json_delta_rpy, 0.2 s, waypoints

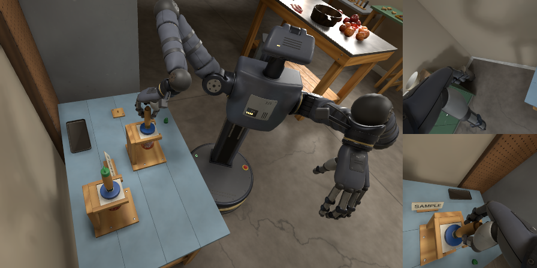R 322 -451 267, 0 0 -100, -9 -100 0, 19, tips 14 29 124, 23 62 125, 6 63 125, -10 43 56, -22 42 51. L 594 85 450, 0 0 -100, -100 0 0, 96, tips 15 12 123, 21 -106 124, 4 -106 125, -13 -107 122, -28 -104 102. Base. Camera 905 -267 915, -65 4 -76, -16 97 19

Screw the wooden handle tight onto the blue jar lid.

{"right": {"position": {"x": 0.2, "y": -0.1, "z": 0.8}, "rotation": {"roll": 0.0, "pitch": 0.0, "yaw": -25.0}, "grip": 0.04, "thumb": {"thumb_x": 1.8, "thumb_y": 19.0, "thumb_z": -5.9}, "index": {"index_x": -0.8, "index_y": -9.0, "index_z": -3.0}, "middle": {"middle_x": -0.2, "middle_y": -9.6, "middle_z": -3.3}, "ring": {"ring_x": -0.1, "ring_y": 0.2, "ring_z": -0.1}, "little": {"little_x": 0.4, "little_y": 0.0, "little_z": -0.1}}, "left": {"position": {"x": 0.0, "y": 0.5, "z": 0.0}, "rotation": {"roll": -0.1, "pitch": 0.0, "yaw": -0.1}}}
